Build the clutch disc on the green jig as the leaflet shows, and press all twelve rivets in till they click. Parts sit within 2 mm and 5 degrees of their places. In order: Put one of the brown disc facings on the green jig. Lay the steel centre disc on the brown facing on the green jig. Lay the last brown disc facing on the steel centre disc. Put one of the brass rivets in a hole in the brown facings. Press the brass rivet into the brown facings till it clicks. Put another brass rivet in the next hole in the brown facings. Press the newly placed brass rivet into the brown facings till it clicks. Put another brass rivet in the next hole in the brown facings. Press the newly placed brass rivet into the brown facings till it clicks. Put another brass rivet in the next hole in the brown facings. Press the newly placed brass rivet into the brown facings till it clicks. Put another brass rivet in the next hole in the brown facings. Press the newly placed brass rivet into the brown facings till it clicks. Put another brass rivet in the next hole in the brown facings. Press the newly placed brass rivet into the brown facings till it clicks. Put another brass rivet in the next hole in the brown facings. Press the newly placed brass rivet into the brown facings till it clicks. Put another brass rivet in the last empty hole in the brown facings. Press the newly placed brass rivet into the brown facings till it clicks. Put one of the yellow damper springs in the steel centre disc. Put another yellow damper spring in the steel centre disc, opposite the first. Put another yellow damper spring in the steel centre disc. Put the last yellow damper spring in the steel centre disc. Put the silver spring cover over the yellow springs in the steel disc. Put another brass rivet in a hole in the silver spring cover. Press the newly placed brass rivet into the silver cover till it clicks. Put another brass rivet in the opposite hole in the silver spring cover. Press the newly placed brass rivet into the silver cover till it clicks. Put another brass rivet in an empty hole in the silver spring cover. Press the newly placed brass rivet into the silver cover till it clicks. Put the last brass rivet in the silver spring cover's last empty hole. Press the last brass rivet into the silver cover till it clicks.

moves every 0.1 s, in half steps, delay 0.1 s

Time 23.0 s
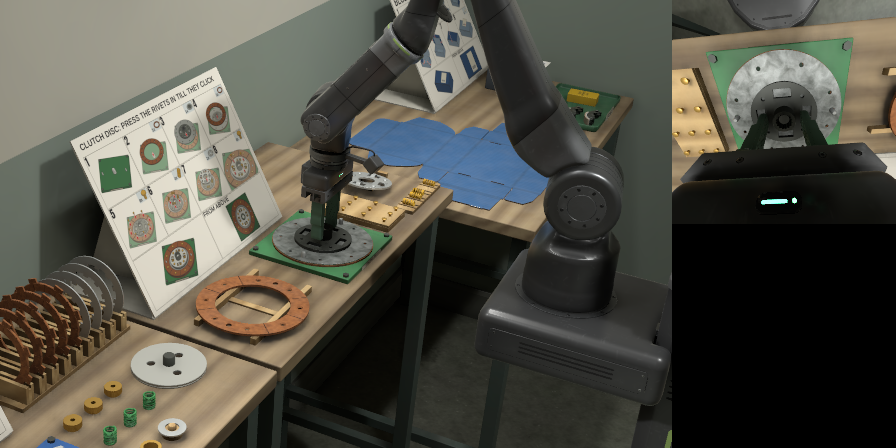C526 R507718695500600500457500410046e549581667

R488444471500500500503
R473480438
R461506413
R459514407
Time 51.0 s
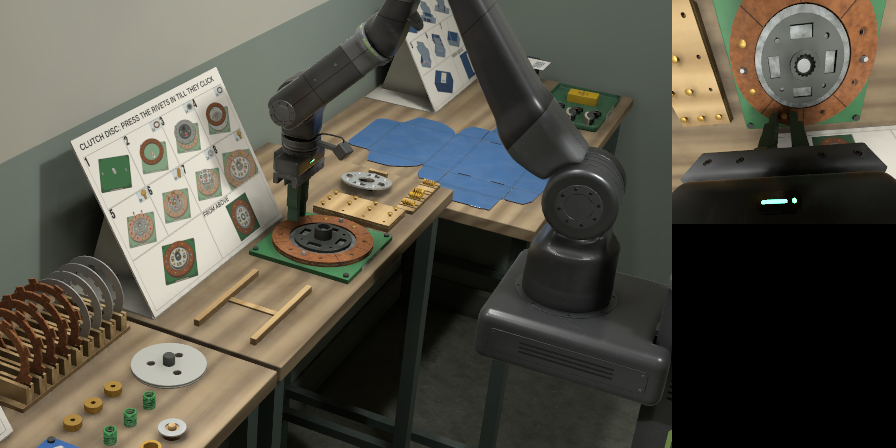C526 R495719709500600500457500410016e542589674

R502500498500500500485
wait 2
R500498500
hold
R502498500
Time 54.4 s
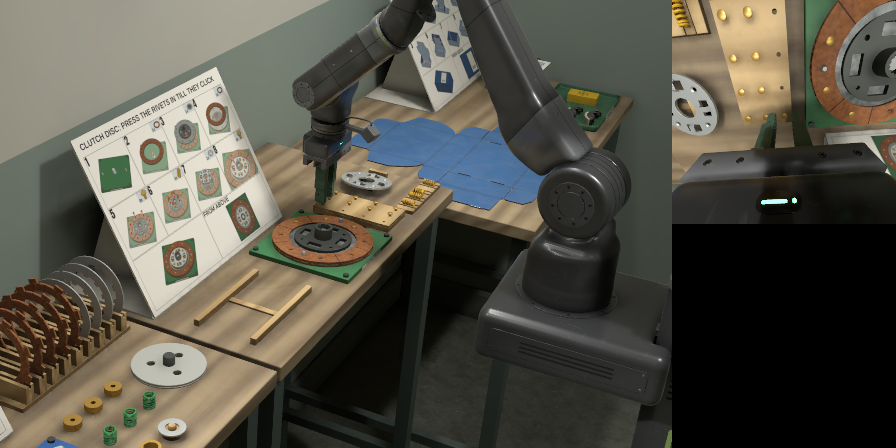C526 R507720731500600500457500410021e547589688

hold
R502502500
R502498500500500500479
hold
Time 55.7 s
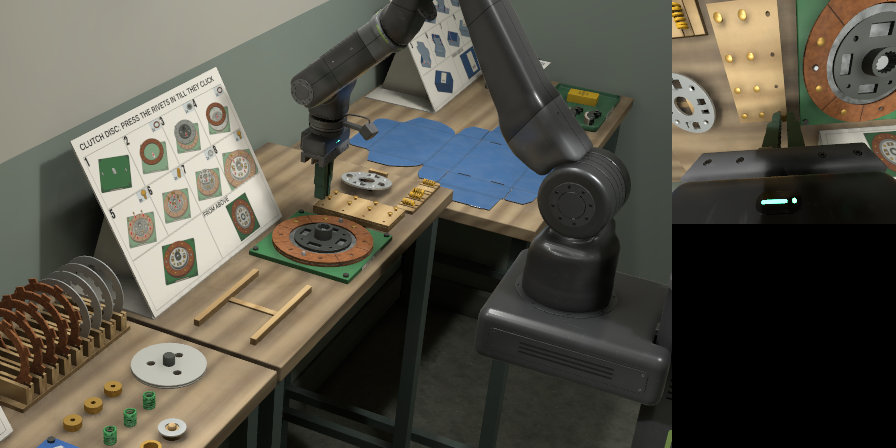C526 R506717728500600500457500410008e548587685

R452498405
R450500406
R453500409
R459502417
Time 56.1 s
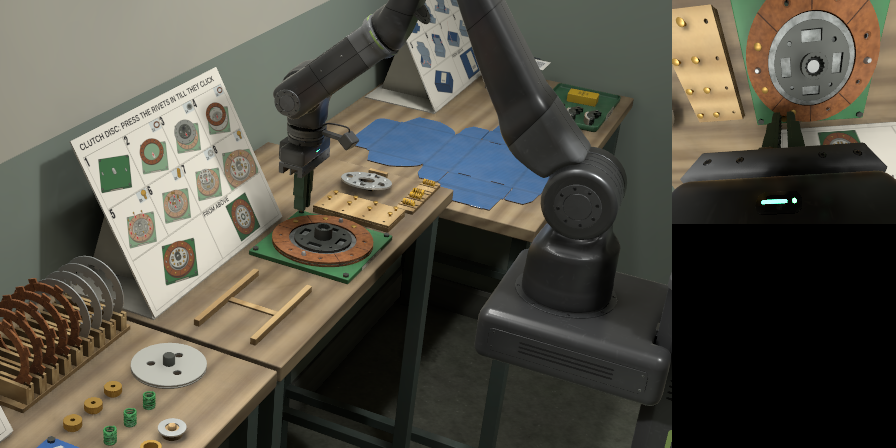C526 R495716709500600501457501410008e544586674

R473508442
R486514469
R495510488
hold
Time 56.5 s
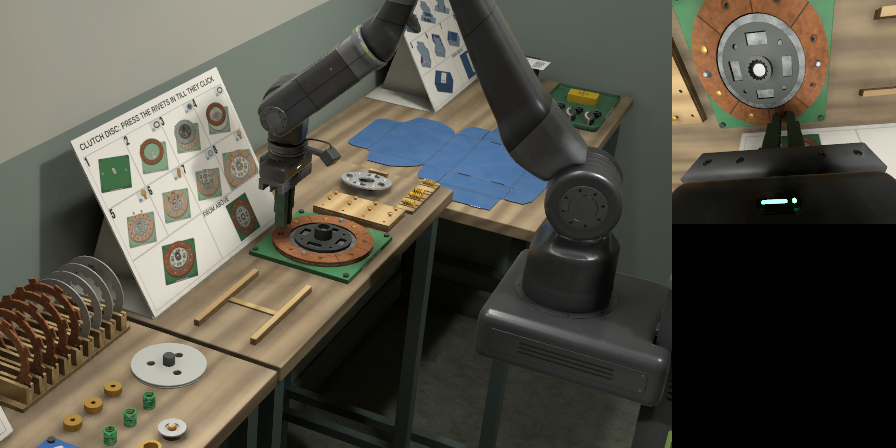C526 R489718696500600500457500410008e541588667

R502498500
hold
hold
R502500500
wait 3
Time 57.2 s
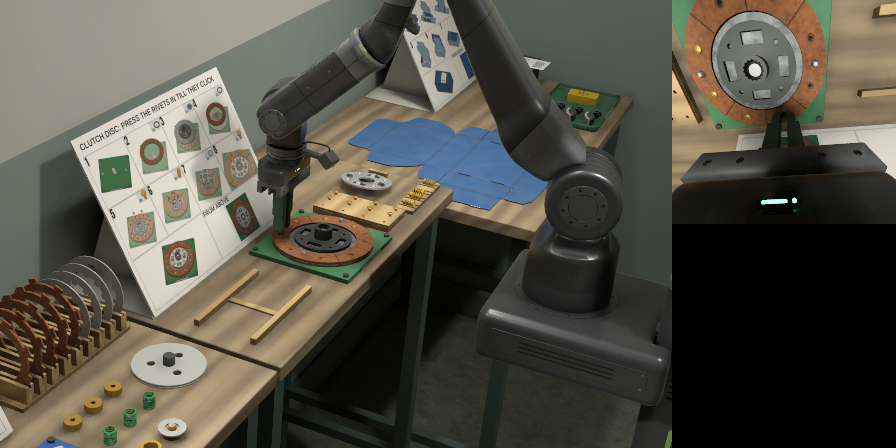C526 R488718696500600500457500410008e540588667

R502504500
R502512500
R502516500
R502512500500500500510
R502508500500500500507
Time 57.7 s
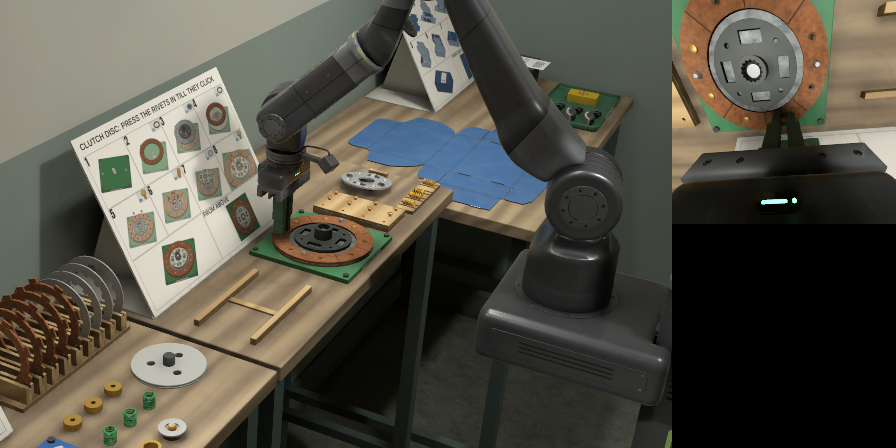C526 R488720696500600500457500410008e539589667

hold
hold
R502498498
R502490498
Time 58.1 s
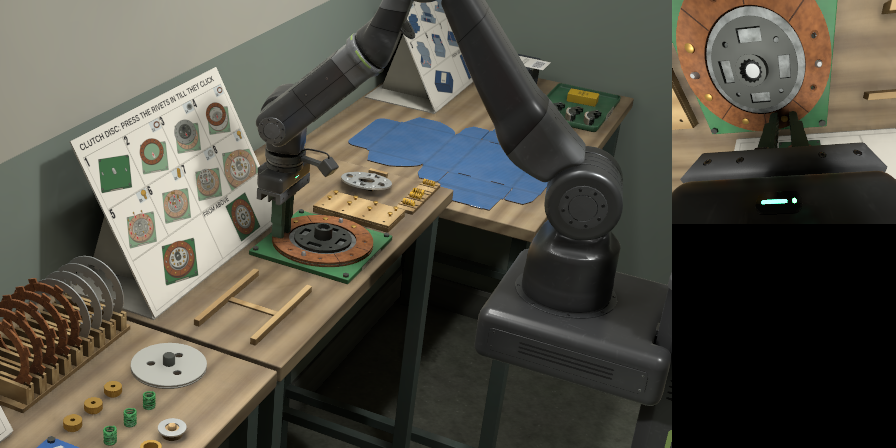C526 R488722696500600500457500410015e538590667

R502484500500500500485
R502488500
R500496500
R500506500
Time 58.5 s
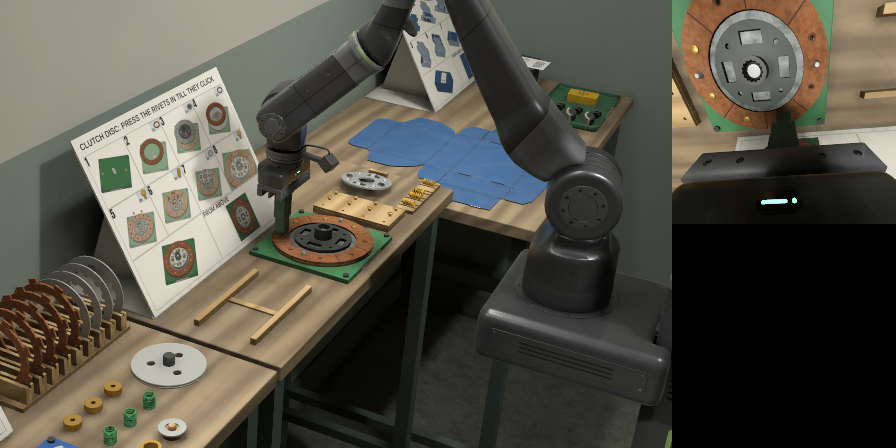C526 R489720695500600500457500410000e539589667

R502514500
R502518500
R502520500
R502520500
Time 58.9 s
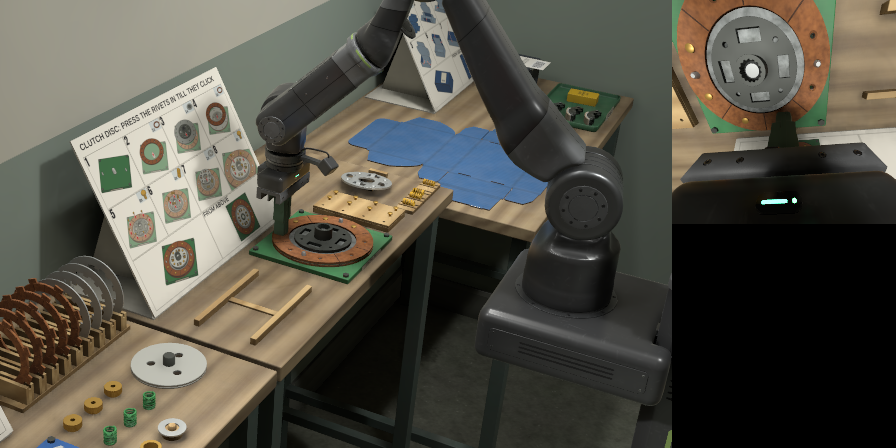C526 R488721696500600500457500410000e538590667

hold
hold
R502504500
R506486502498500500521
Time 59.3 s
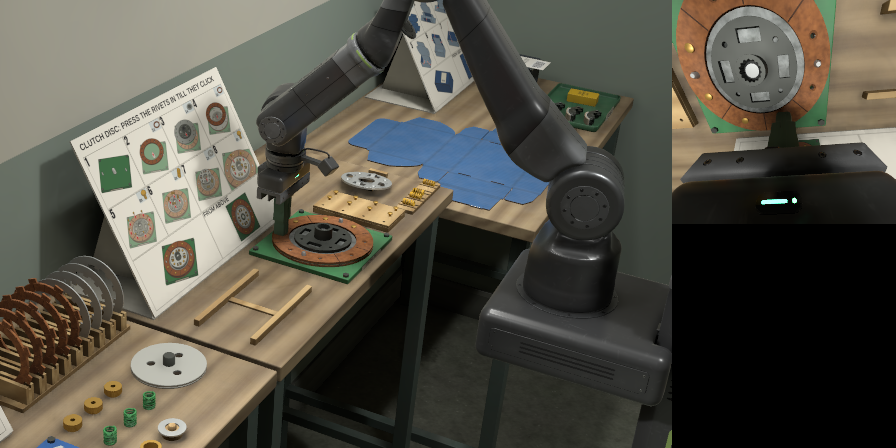C526 R488721696500600501457500410000e538590667

R525466512
R550452526500500500500
R577468540
R592488551
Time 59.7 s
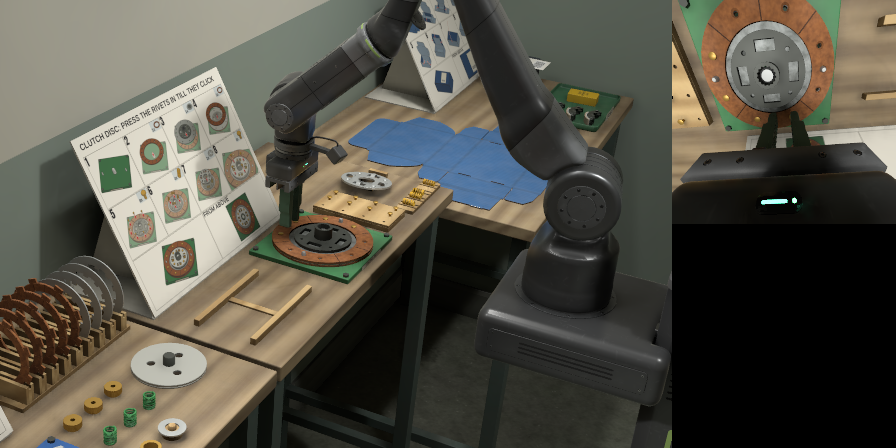C526 R494715698500600500457500410021e544585668

R599498554
R601498554
R601500554
R599500554
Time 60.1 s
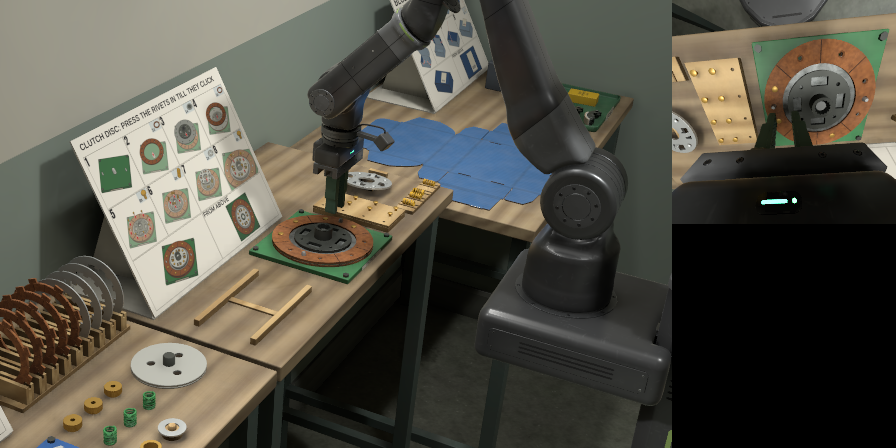C526 R514714710500600499457499410021e555580675

R594502551
R586506547
R559518532
R527526514
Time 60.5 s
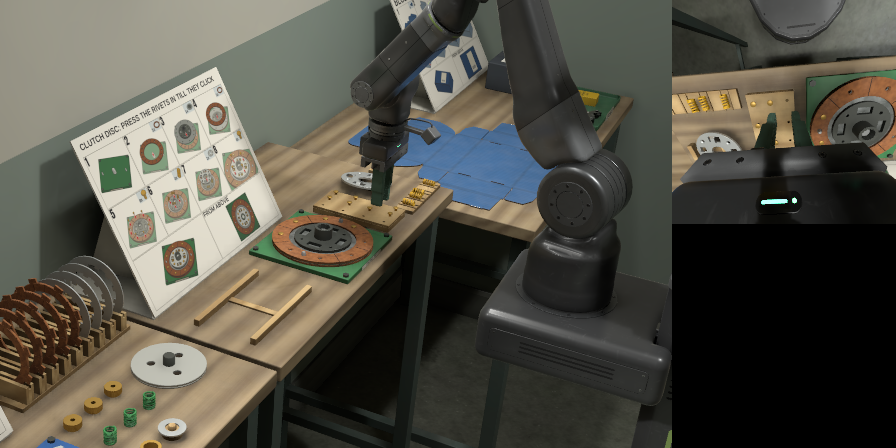C526 R535715722500600499457499410021e563577682

R508520503
hold
hold
hold
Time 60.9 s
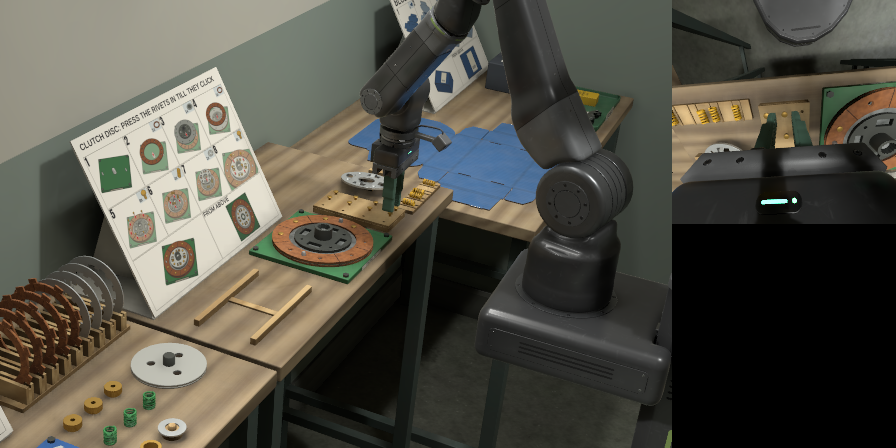C526 R538719724500600500457500410021e562579685

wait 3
R502506498
R502512498
R500516498
R500514500
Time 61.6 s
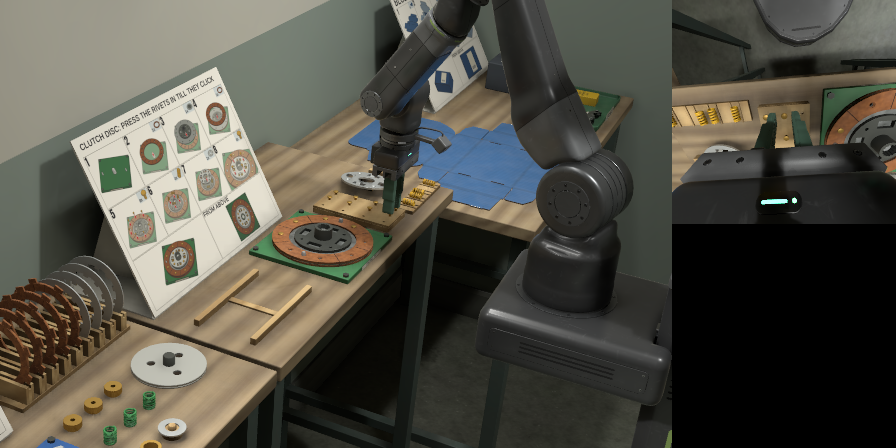C526 R539720724500600500457500410021e561580686

R502508500
hold
hold
R500498498500500500479
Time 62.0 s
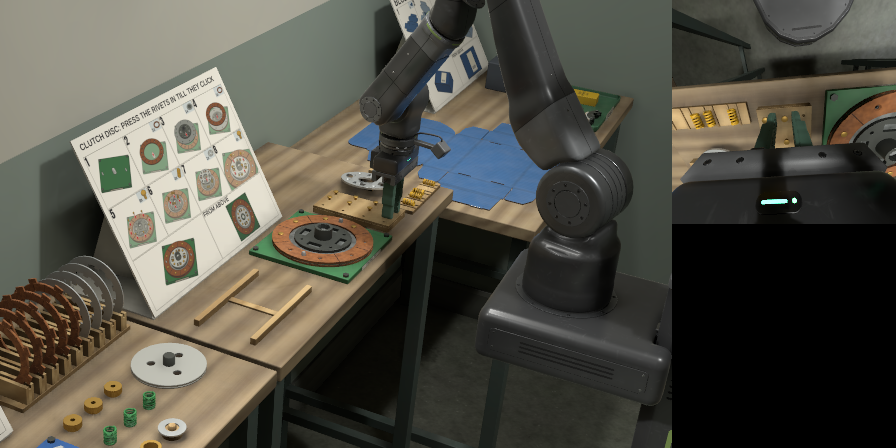C526 R538722724500600500457500410021e560581687

hold
hold
hold
hold
hold
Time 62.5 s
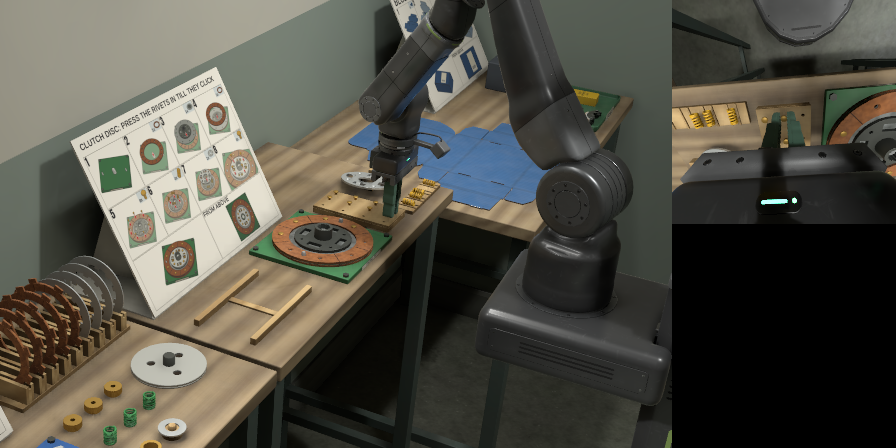C526 R538722724500600500457500410009e560581687

R502498498
R502490498
R502480498
R496464494
R485454485
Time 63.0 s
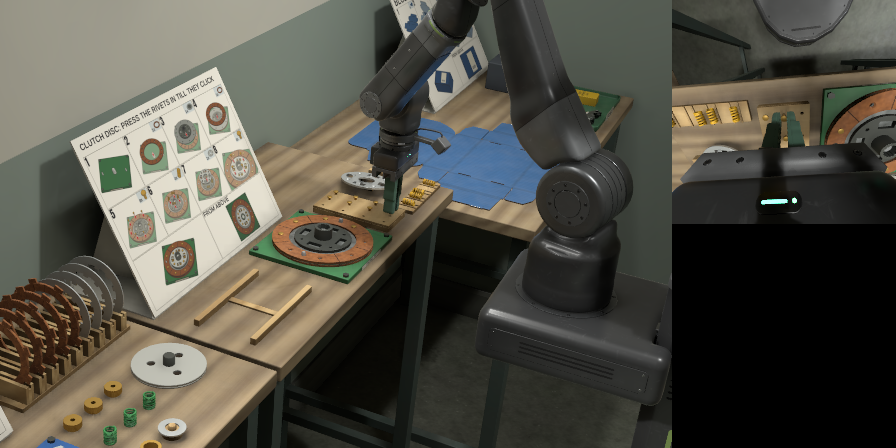C526 R538719723500600500457500410009e561580686

R461460461
R435476437
R422490426
R420496424
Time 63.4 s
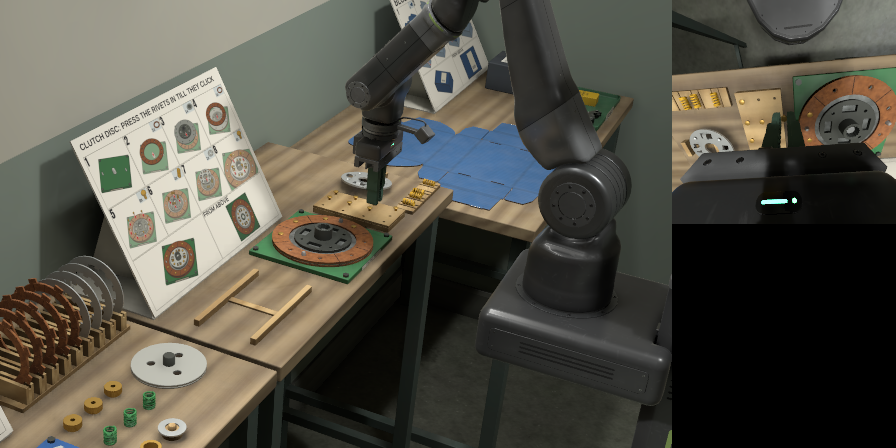C526 R527712714501600500457500410009e563576677

R420500424
R420500424
R420500426
R422500426
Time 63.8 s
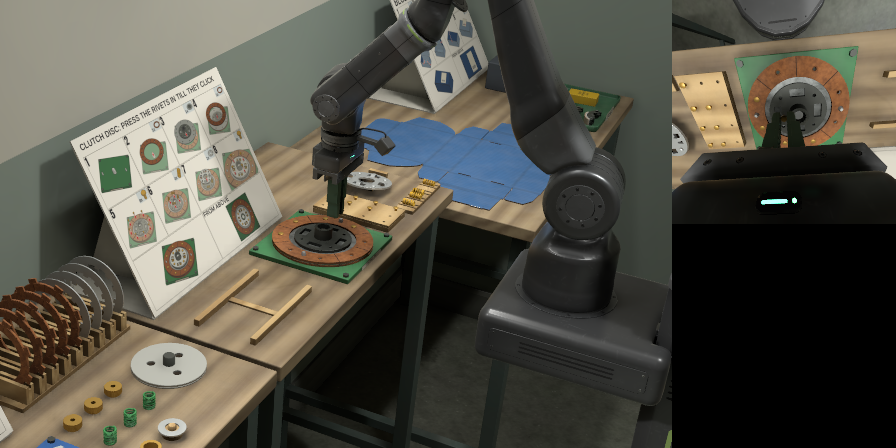C526 R510712697501600500457500410009e555578668

R426508430
R433516437
R459526461
R487530485
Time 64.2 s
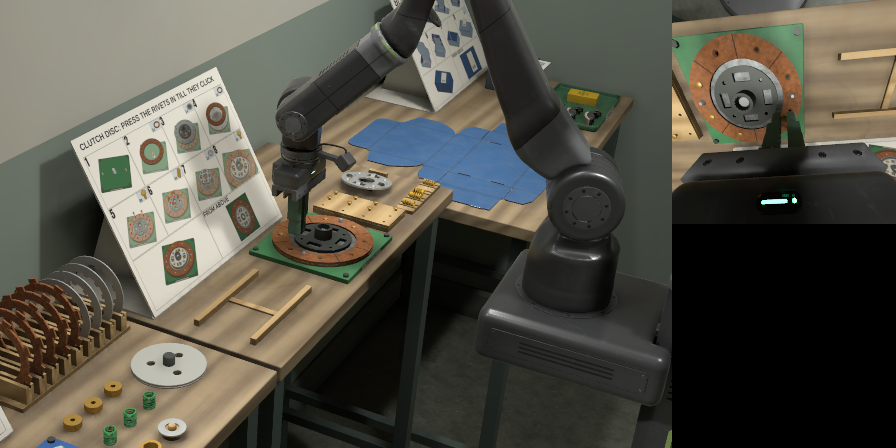C526 R494714683501600500457500410009e547582660

R500520498
hold
hold
hold
hold
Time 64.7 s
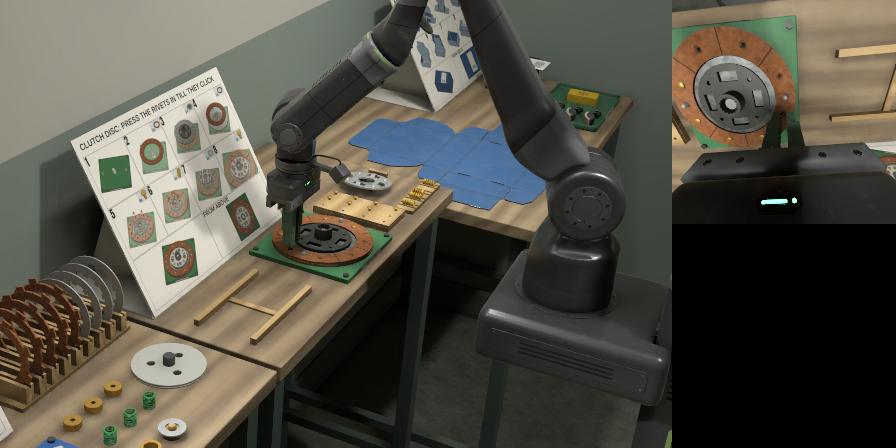C526 R493718682500600500457500410009e543585659

R502498502
R504498502
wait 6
R500506500
R500512500
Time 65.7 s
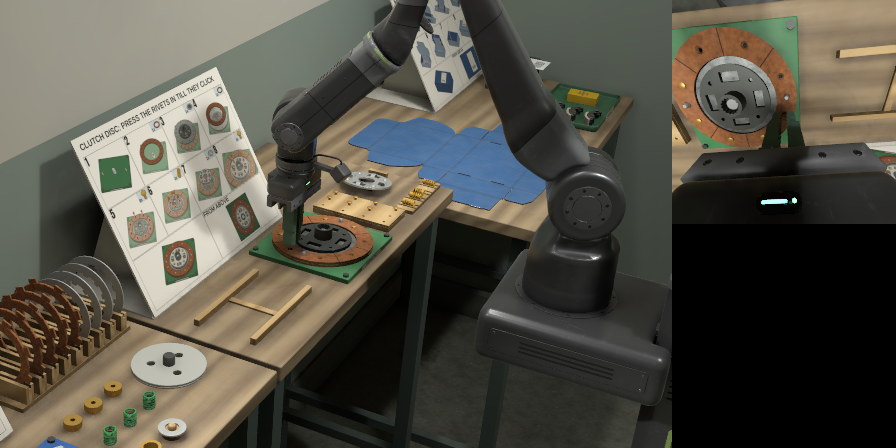C526 R493718682500600500457500410009e543585659

R502514500
R502512500500500502510
R502508500500500502507
hold
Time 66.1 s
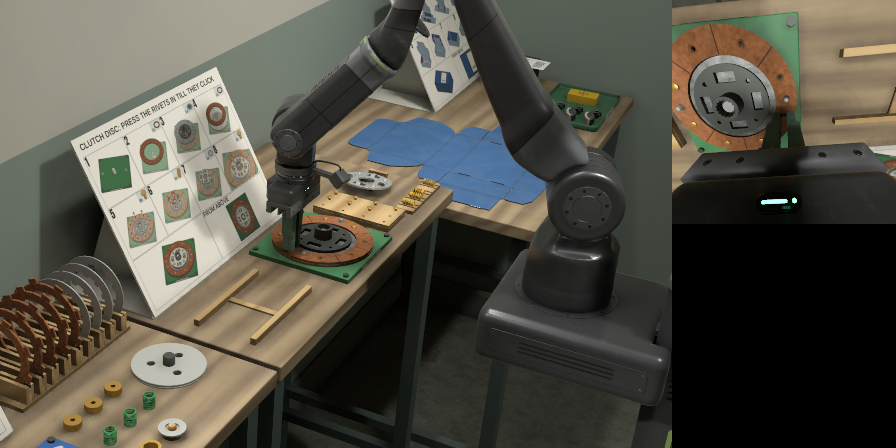C526 R493721682500600500457500410009e541586660

hold
hold
hold
R502496500
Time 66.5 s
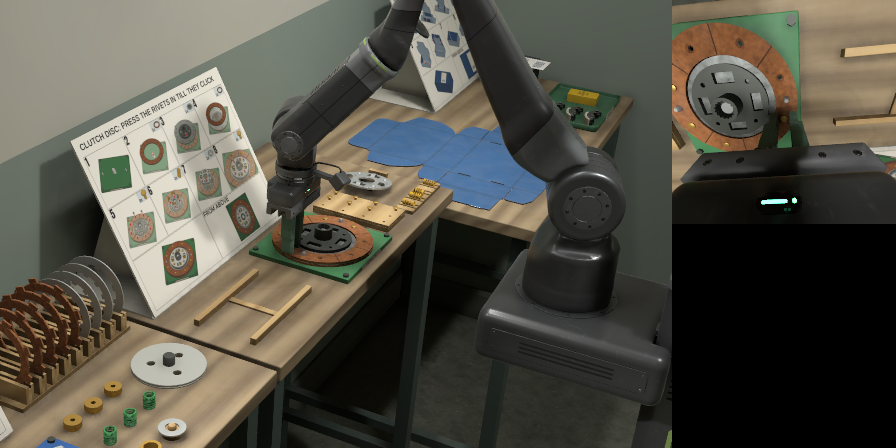C526 R493722682500600500457500410016e541586660

R502490500
R502486500
R502488500
hold
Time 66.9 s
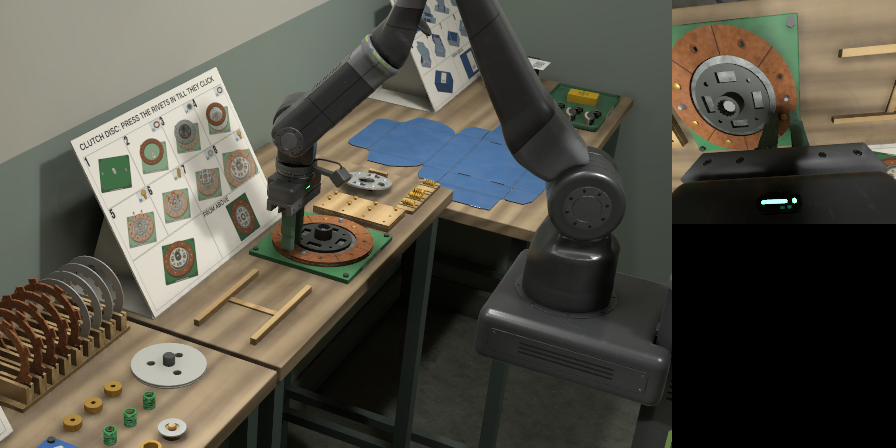C526 R493720682500600500457500410016e542585659

hold
R502500500500500500485
hold
hold
hold
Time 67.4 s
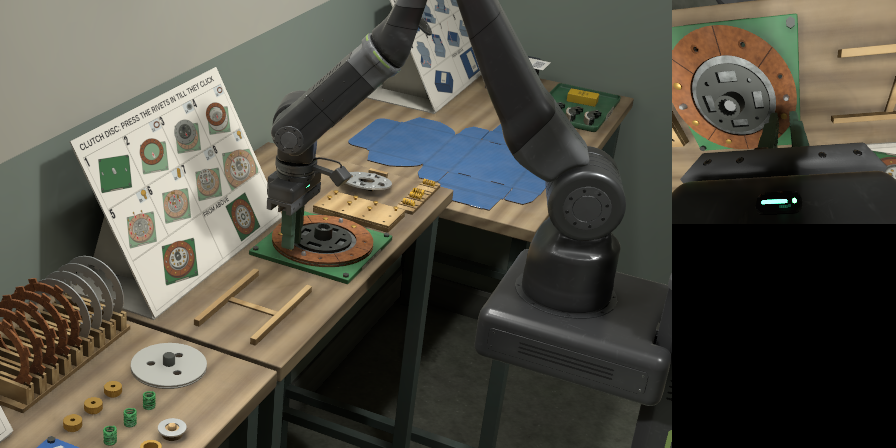C526 R493719682500600500457500410014e542585659

hold
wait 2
R502506500
R502514500
R502520502
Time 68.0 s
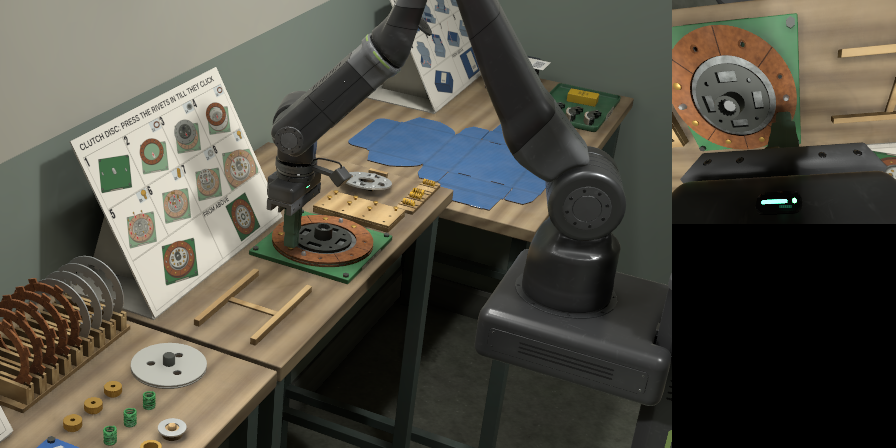C526 R493720682500600500457500410000e542586659

R502518502
R502520500
hold
hold
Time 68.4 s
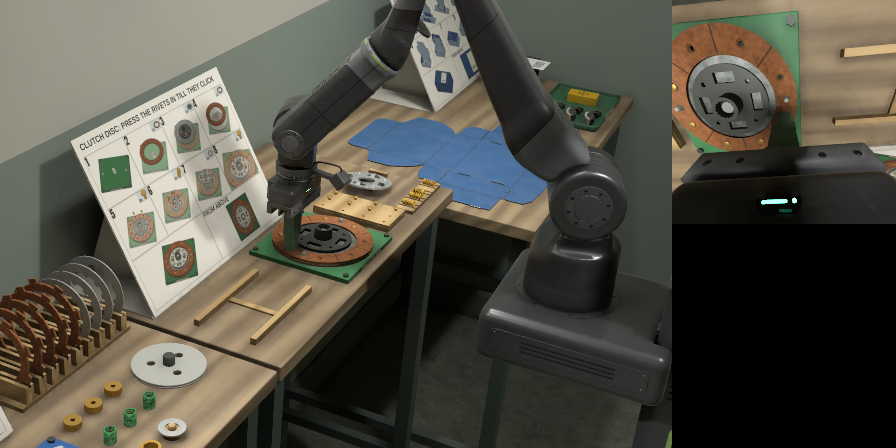C526 R493721682499600500457500410000e541586660

hold
R502506500
R504490504500500498521
R513464515
